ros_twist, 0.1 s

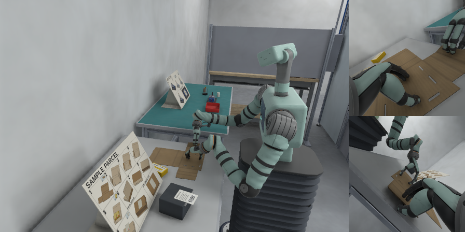R 437 -144 18, 0 38 -93, 0 93 38, 19, tips 13 24 104, 18 56 106, 4 56 105. L 421 20 16, 5 -35 -94, -100 0 -6, 50, tips 13 -8 104, 17 -71 105, 4 -70 105. Base. Camera 263 1248 787, 21 -90 -38, -97 -23 2

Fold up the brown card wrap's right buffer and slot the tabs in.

right_twist: {linear: {x: -0.001, y: 0.038, z: 0.012}, angular: {x: 0.00, y: 0.00, z: 0.00}}
right_gripper: {position: 0.020}
right_thumb: {thumb_x: 0.000, thumb_y: 0.000, thumb_z: 0.000}
right_index: {index_x: 0.000, index_y: 0.000, index_z: 0.000}
right_middle: {middle_x: 0.000, middle_y: 0.000, middle_z: 0.000}
left_twist: {linear: {x: 0.000, y: 0.000, z: 0.000}, angular: {x: 0.00, y: 0.00, z: 0.00}}
left_gripper: {position: 0.053}
left_thumb: {thumb_x: 0.000, thumb_y: 0.000, thumb_z: 0.000}
left_index: {index_x: 0.000, index_y: 0.000, index_z: 0.000}
left_middle: {middle_x: 0.000, middle_y: 0.000, middle_z: 0.000}
cmd_vel: {linear: {x: 0.000, y: 0.000}, angular: {z: 0.00}}
